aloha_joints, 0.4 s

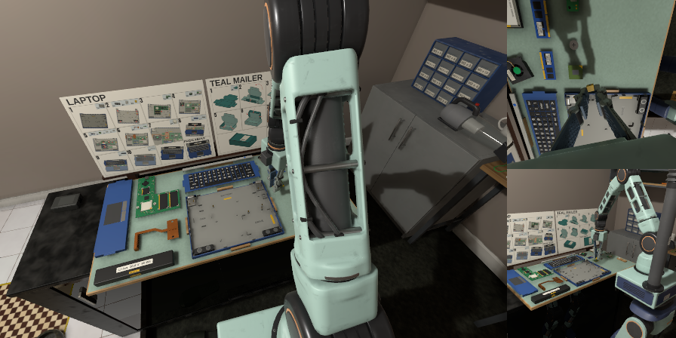R joints -2 31 -13 112 10 38 54, 479 -70 78, 1 -1 -100, -95 -31 0, 15. Torso joints 408. Base. Camera -2 117 686, 68 -16 -72, -23 -97 0
[-0.031, 0.545, -0.223, 1.955, 0.179, 0.655, 0.948, 0.11, 0.408, 0.000, 0.000, 0.000]

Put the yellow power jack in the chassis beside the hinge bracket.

[-0.160, 0.556, -0.279, 1.975, 0.240, 0.637, 1.239, 0.06, 0.408, 0.000, 0.000, 0.000]
